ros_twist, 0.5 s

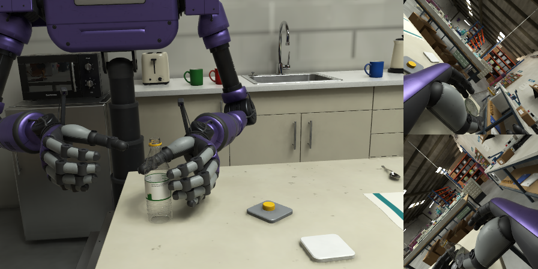R 735 44 171, 39 91 -11, 92 -39 0, 101, tips 26 18 218, 37 145 220, 7 145 219, -22 146 213, -49 149 191. L 779 186 123, 69 -71 -10, -72 -70 -1, 80, tips 27 -27 218, 37 -133 220, 7 -134 219, -22 -135 213, -48 -157 191. Camera 1723 238 454, -97 5 -24, 6 100 -4

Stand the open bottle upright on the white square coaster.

right_twist: {linear: {x: 0.000, y: 0.000, z: 0.000}, angular: {x: 0.00, y: 0.00, z: 0.00}}
right_gripper: {position: 0.101}
right_thumb: {thumb_x: 0.000, thumb_y: 0.000, thumb_z: 0.000}
right_index: {index_x: 0.000, index_y: 0.000, index_z: 0.000}
right_middle: {middle_x: 0.000, middle_y: 0.000, middle_z: 0.000}
right_ring: {ring_x: 0.000, ring_y: 0.000, ring_z: 0.000}
right_little: {little_x: 0.000, little_y: 0.000, little_z: 0.000}
left_twist: {linear: {x: 0.007, y: -0.005, z: -0.001}, angular: {x: 0.00, y: 0.00, z: 0.00}}
left_gripper: {position: 0.065}
left_thumb: {thumb_x: 0.000, thumb_y: -0.010, thumb_z: 0.000}
left_index: {index_x: 0.000, index_y: 0.016, index_z: 0.000}
left_middle: {middle_x: 0.000, middle_y: 0.016, middle_z: 0.000}
left_ring: {ring_x: 0.000, ring_y: 0.018, ring_z: 0.000}
left_little: {little_x: 0.000, little_y: 0.000, little_z: 0.000}
